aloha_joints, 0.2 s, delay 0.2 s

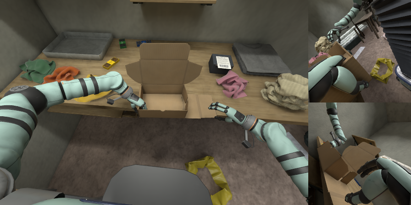R joints 1 47 -9 102 142 -47 -79, 435 -235 871, 44 58 -68, 35 59 73, 52, tips 12 7 104, 18 72 106, 3 72 106. L joints 61 49 -74 84 138 -66 -50, 433 115 816, -20 -8 -98, 12 99 -11, 3, tips 14 -29 104, 15 -45 103, 5 -44 104. Torso joints 258. Base. Head 6 49. Camera 125 7 1373, 56 7 -83, 10 -100 -1
[1.070, 0.863, -1.288, 1.464, 2.412, -1.145, -0.879, 0.04, 0.014, -0.029, 0.104, 0.015, -0.045, 0.103, 0.005, -0.044, 0.104, 0.019, 0.819, -0.165, 1.774, 2.476, -0.820, -1.386, 0.65, 0.012, 0.007, 0.104, 0.018, 0.072, 0.106, 0.003, 0.072, 0.106, 0.258, 0.000, 0.000, 0.000, 0.099, 0.861]

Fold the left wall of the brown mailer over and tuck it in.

[1.066, 0.856, -1.291, 1.453, 2.420, -1.154, -0.881, 0.00, 0.017, -0.054, 0.092, 0.016, -0.034, 0.098, 0.004, -0.035, 0.100, -0.083, 0.546, 0.135, 1.490, 2.618, -1.267, -1.444, 0.65, 0.013, 0.007, 0.104, 0.017, 0.072, 0.106, 0.004, 0.071, 0.106, 0.257, 0.000, 0.000, 0.000, 0.101, 0.859]
